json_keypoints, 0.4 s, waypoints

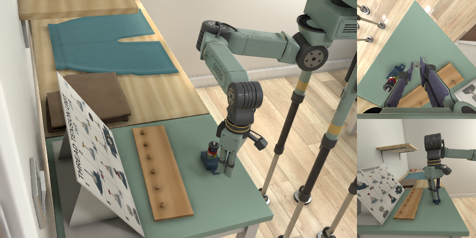R 611 372 102, 1 0 -100, 67 74 1, 17. Camera 969 1082 885, -21 -75 -63, -98 20 9
{"arm": {"points": [610.2, 372.0, 221.6, 598.6, 358.5, 101.5, 623.3, 386.0, 101.7]}}

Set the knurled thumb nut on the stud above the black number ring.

{"arm": {"points": [622.8, 298.5, 262.3, 618.3, 284.7, 142.3, 627.2, 312.7, 142.3]}}
